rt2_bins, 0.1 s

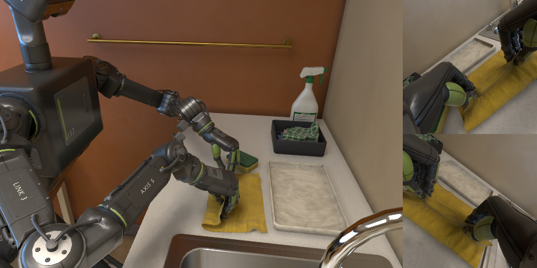R 516 -70 962, 13 20 -97, 96 20 18, 0, tips 15 39 125, 20 52 126, 4 49 126, -13 47 122, -27 49 110. L 514 59 964, 16 -21 -97, -96 20 -20, 0, tips 15 -40 125, 20 -51 126, 4 -48 126, -13 -47 122, -28 -49 110. Base. Camera 538 -699 1483, -12 88 -46, 99 14 0

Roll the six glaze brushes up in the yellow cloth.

0 130 128 128 126 131 128 254 128 128 128 128 128 128 128 128 128 128 128 128 128 128 128 130 127 127 128 131 128 255 128 128 128 128 128 128 128 128 128 128 128 128 128 128 128 128 128 128
